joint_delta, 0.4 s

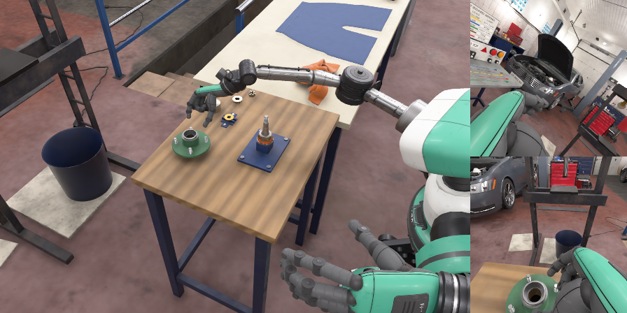R joints 114 35 -89 54 87 -49 57, 807 -214 968, 24 53 -81, 91 -40 0, 35, tips 15 12 124, 15 81 125, 6 43 74, -10 40 66, -21 39 60. L joints 67 78 28 114 83 -88 91, 402 382 1322, 73 -64 -25, -68 -71 -16, 96, tips 15 12 123, 21 -106 124, 4 -106 125, -13 -107 122, -28 -104 102. Torso joints 130. Base. Camera 440 675 1763, 19 -68 -71, -97 -25 -1

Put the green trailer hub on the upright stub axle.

R477491499491486522500499t500501500i500500500m500500500r500500499l500500500 L500499500500500500500500 B500500500
